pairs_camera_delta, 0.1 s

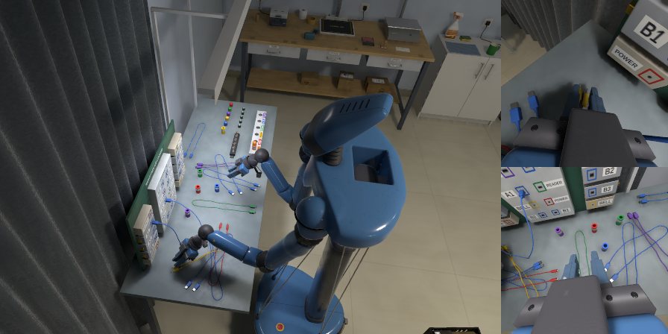R -107 34 1982, -73 41 55, 13 -70 70, 26. L -359 461 1802, -67 69 27, -43 -66 62, 21. Base. Camera 1686, 5 -70 -71

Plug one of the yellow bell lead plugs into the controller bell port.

R: position x=+0 y=+0 z=+0 | L: position x=-16 y=+18 z=-3 rotation rx=+0.1 ry=-1.4 rz=-1.5 | base forward=+0 left=+0 turn_left=+0.0
